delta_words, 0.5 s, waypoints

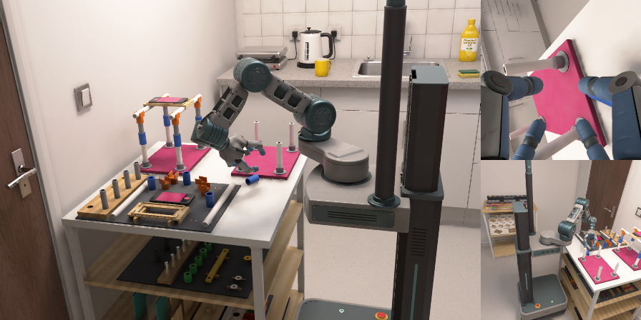R 5 678 1672, 60 59 54, -78 57 25, 68, tips 0 -44 157, 43 0 158, 0 43 158, -43 0 158. Base. Camera 1578, -2 38 93, 100 6 0

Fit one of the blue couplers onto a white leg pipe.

R down 28 tipaway 0 close 1i500500500m500500500r500500500 B500500500
